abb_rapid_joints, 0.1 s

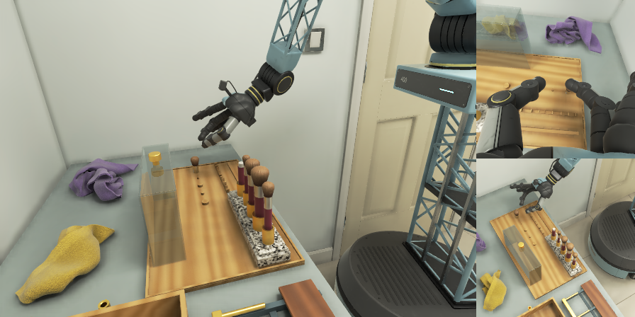R joints -26 50 -30 121 -29 -50 121, 810 74 139, 78 24 -58, 31 -95 1, 35, tips 0 -30 176, 30 124 157, 0 28 178, -30 125 157. Torso joints 573. Base. Camera 697 876 417, 2 -92 -40, -100 -1 -4
MoveAbsJ [-26.1,49.9,-29.8,121.3,-28.9,-50.2,121.1], vmax, fine, tool0;
g_MoveTo 34.9;
Set_thumb [0.0,-30.1,175.7];
Set_index [30.3,124.4,157.0];
Set_middle [0.0,28.0,178.1];
Set_ring [-30.3,124.9,156.8];
Set_torso [573.5];
Set_base [0.0,0.0,0.0];

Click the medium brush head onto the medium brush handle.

MoveAbsJ [-24.2,53.3,-29.6,117.9,-24.8,-48.7,123.3], vmax, fine, tool0;
g_MoveTo 35.1;
Set_thumb [0.0,-30.3,175.6];
Set_index [30.3,125.0,157.4];
Set_middle [0.0,28.1,178.1];
Set_ring [-30.3,125.2,157.0];
Set_base [0.1,0.0,0.0];
